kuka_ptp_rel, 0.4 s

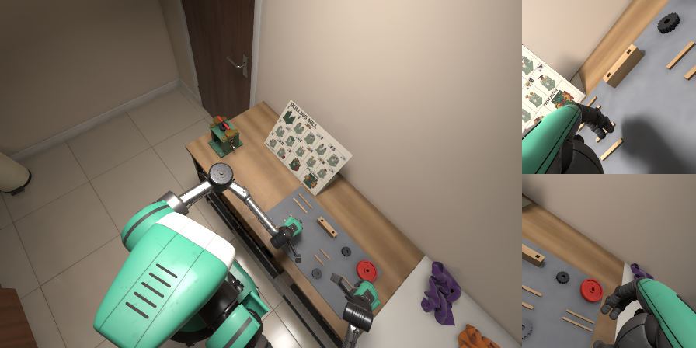R joints 122 107 -95 129 75 -82 36, 373 -426 254, 0 0 -100, 97 -26 0, 35, tips 15 22 124, 24 71 126, 7 72 125, -10 40 66, -21 39 60. L joints 90 2 -101 95 47 -86 85, 434 -118 67, 3 17 -98, -98 18 0, 60, tips 15 -9 124, 24 -84 125, 6 -84 125, -10 -40 66, -21 -39 60. Torso joints 308. Base. Camera 76 -160 1187, 38 27 -88, 69 -72 7

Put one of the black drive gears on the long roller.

R: PTP_REL {A1 0.04, A2 -0.20, A3 0.08, A4 0.23, A5 -0.06, A6 -0.21, A7 0.35}
R: GRIP(34.6)
L: PTP_REL {A1 0.03, A2 0.36, A3 0.00, A4 0.38, A5 -0.04, A6 0.06, A7 0.07}
L: GRIP(60.3)
SET_base({forward -9.6, left -82.8, turn_left -3.40})
